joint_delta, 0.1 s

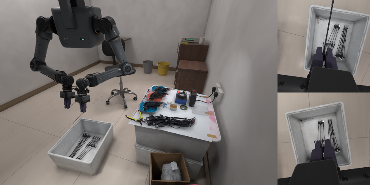R joints 13 28 -76 108 6 -82 74, 305 -50 548, 35 -4 -94, -5 -100 3, 8. L joints -8 22 -45 110 4 -77 41, 319 93 541, 26 -2 -97, -8 -100 0, 9. Torso joints 265. Base. Camera 1019 650 1144, -86 -15 -49, -17 98 -1

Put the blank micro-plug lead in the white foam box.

R506506482499513502514492 L495509484501512506509491 B500500500
